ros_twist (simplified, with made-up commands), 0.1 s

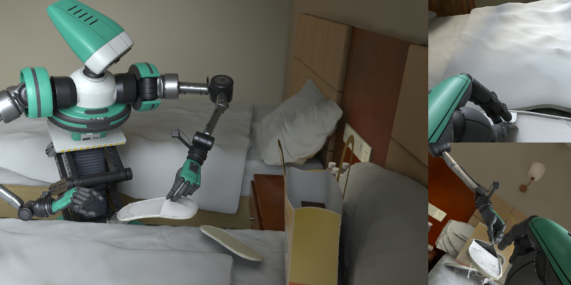R 392 -79 100, 39 82 -41, 21 35 91, 33, tips 15 13 124, 15 80 126, 7 44 74, -10 40 66, -22 39 59. L 558 125 170, -16 -51 -85, -94 35 -3, 0, tips 13 -40 124, 23 -52 126, 6 -54 125, -10 -43 56, -22 -42 51. Camera 1709 -420 819, -81 49 -34, 50 86 5

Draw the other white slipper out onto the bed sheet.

right_twist: {linear: {x: 0.000, y: 0.000, z: 0.000}, angular: {x: 0.00, y: 0.00, z: 0.00}}
right_gripper: {position: 0.034}
right_thumb: {thumb_x: 0.000, thumb_y: 0.000, thumb_z: 0.000}
right_index: {index_x: 0.000, index_y: 0.000, index_z: 0.000}
right_middle: {middle_x: 0.000, middle_y: 0.000, middle_z: 0.000}
right_ring: {ring_x: 0.000, ring_y: 0.000, ring_z: 0.000}
right_little: {little_x: 0.000, little_y: 0.000, little_z: 0.000}
left_twist: {linear: {x: 0.000, y: 0.000, z: 0.000}, angular: {x: 0.00, y: 0.00, z: 0.00}}
left_gripper: {position: 0.000}
left_thumb: {thumb_x: 0.000, thumb_y: 0.000, thumb_z: 0.000}
left_index: {index_x: 0.000, index_y: 0.000, index_z: 0.000}
left_middle: {middle_x: 0.000, middle_y: 0.000, middle_z: 0.000}
left_ring: {ring_x: 0.000, ring_y: 0.000, ring_z: 0.000}
left_little: {little_x: 0.000, little_y: 0.000, little_z: 0.000}
